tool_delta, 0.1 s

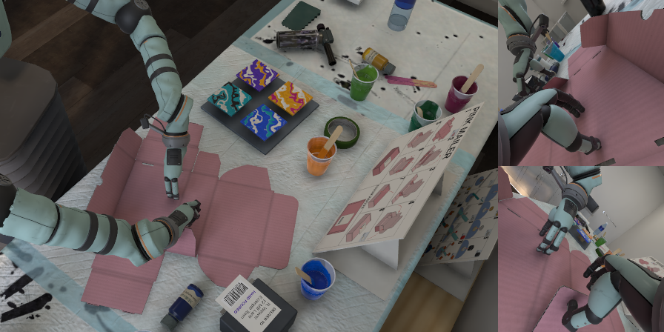R -91 1038 547, 14 97 19, 58 -24 78, 29, tips 14 11 90, 13 69 91, 5 36 62. L -136 1074 679, 0 100 0, -4 0 100, 48, tips 13 -9 105, 17 -69 105, 3 -69 105. Base. Camera 1089, 4 82 57, 100 -5 0

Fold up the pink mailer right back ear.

R507514522500500500501t500499500i499500500m500500500 L500502509501500500501t500500500i500499500m500499500 B500500500
